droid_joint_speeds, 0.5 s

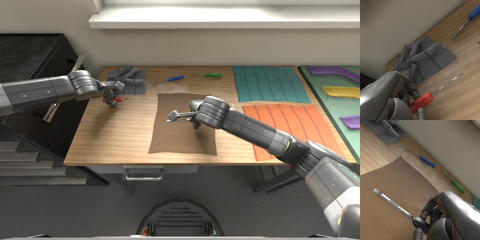R joints 47 27 -62 116 20 -89 60, 451 -55 808, 0 1 -100, 99 12 0, 6, tips 18 32 107, 18 60 107, 6 45 63, -10 43 56, -22 42 51. L joints 90 54 -109 97 48 -47 68, 557 282 803, 0 0 -100, -100 -5 0, 6, tips 18 -32 106, 18 -60 107, 6 -45 63, -10 -43 56, -22 -42 51. Torso joints 259. Base. Head 0 52. Camera 101 1 1336, 56 0 -83, 0 -100 0

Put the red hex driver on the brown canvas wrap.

[-0.03, -0.10, -0.07, -0.07, -0.15, -0.11, 0.21, 1.00, 0.000, 0.000, 0.000, 0.000, 0.000, 0.000, 0.000, 0.000, 0.000, 0.000, 0.000, 0.000, 0.000, 0.000, 0.000, 0.00, 0.00, 0.00, 0.00, 0.00, 0.00, 0.00, 1.00, 0.000, 0.000, 0.000, 0.000, 0.000, 0.000, 0.000, 0.000, 0.000, 0.000, 0.000, 0.000, 0.000, 0.000, 0.000, -0.001, 0.000, 0.000, 0.000, 0.00, 0.00]
